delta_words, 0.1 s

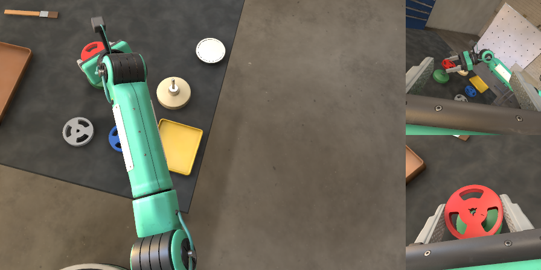R -226 765 487, -47 65 59, 78 0 63, 74. L -587 508 359, 94 7 32, 32 -40 -86, 110. Camera 856, 4 94 34, 100 -5 0

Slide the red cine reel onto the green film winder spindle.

R left 2 down 3 away 1 tipaway 0 close 7 L right 0 tipaway 0
